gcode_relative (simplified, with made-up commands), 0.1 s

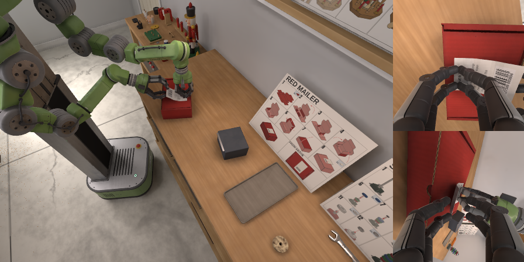R 472 26 124, 89 -3 -46, 45 29 84, 28, tips 19 -22 146, 18 22 146, -18 22 146, -18 -22 147. L 572 23 89, 2 -1 -100, -100 3 -2, 0, tips 18 5 146, 18 -7 146, -18 -7 145, -18 4 146. Base. Camera 601 -758 870, 1 57 -82, 100 -8 -4

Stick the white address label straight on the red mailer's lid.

T1 G91 G1 X0.4 Y-0.4 Z0.2 A-1.3 B0.1 C1.0 S28.2
T2 G91 G1 X0.0 Y0.0 Z0.0 A0.0 B0.0 C0.0 S0.3
